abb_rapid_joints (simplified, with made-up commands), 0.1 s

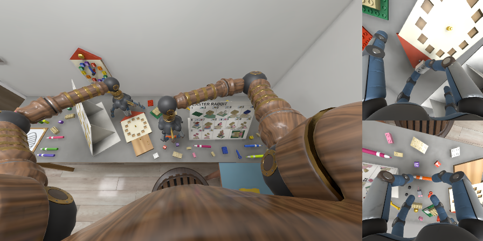R joints 31 71 -105 130 65 -91 56, 417 -8 157, 0 0 -100, 69 72 0, 72, tips 0 -46 179, 46 0 179, 0 46 178, -46 0 179. L joints 50 76 -108 93 73 -74 58, 687 299 70, 0 3 -100, -98 -17 -1, 25, tips 0 22 178, 119 0 176, 0 -22 177, -115 0 177. Torso joints 389. Base. Camera 103 -10 856, 48 -9 -87, -18 -98 0
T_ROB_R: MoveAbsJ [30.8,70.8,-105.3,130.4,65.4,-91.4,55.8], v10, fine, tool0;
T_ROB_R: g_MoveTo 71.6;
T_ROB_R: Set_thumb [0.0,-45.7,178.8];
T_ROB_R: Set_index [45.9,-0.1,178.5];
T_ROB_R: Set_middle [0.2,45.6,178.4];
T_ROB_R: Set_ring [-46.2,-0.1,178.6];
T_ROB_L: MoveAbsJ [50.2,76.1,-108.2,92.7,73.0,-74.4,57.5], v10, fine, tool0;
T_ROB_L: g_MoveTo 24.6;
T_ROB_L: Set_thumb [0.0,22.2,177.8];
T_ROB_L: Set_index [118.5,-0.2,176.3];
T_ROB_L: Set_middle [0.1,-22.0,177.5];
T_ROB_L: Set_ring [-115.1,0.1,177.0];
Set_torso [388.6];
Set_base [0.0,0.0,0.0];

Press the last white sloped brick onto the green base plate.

T_ROB_R: MoveAbsJ [30.7,70.8,-105.2,130.5,65.5,-91.4,55.9], v20, fine, tool0;
T_ROB_R: g_MoveTo 71.8;
T_ROB_R: Set_thumb [0.0,-45.6,178.6];
T_ROB_R: Set_index [46.2,-0.1,178.6];
T_ROB_R: Set_middle [-0.5,45.7,178.2];
T_ROB_R: Set_ring [-46.1,-0.1,178.5];
T_ROB_L: MoveAbsJ [49.4,76.8,-109.0,93.7,73.9,-73.8,50.1], v100, fine, tool0;
T_ROB_L: g_MoveTo 10.1;
T_ROB_L: Set_thumb [0.0,-4.7,160.5];
T_ROB_L: Set_index [118.1,-0.2,176.5];
T_ROB_L: Set_middle [0.0,14.4,152.2];
T_ROB_L: Set_ring [-115.3,0.1,177.5];
Set_torso [387.5];
Set_base [0.1,0.0,0.0];
